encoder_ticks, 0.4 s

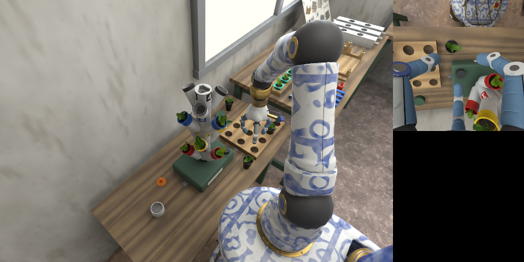R joints 47 31 1 112 -2 47 -105, 320 -275 258, -15 12 -98, 49 87 4, 66, tips 0 -41 146, 35 20 146, -36 20 146. Torso joints 575. Base. Camera 104 306 980, 44 -47 -77, -75 -66 -3
2581,2403,2062,3327,2022,2587,857,66,0,-41,146,35,20,146,-36,20,146,575,0,0,2048

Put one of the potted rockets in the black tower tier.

2603,2593,2093,3281,1965,2472,739,66,0,-41,146,35,20,146,-36,21,146,575,0,0,2048
